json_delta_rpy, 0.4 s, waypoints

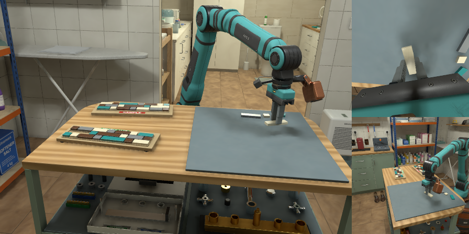R 812 101 66, 0 1 -100, -100 3 0, 24. Camera 1756 -536 492, -90 25 -37, 26 97 2

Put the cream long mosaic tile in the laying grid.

{"arm": {"position": {"x": -32.5, "y": -166.0, "z": 0.0}, "rotation": {"roll": -0.2, "pitch": -0.2, "yaw": -5.6}, "grip": 0.00}}
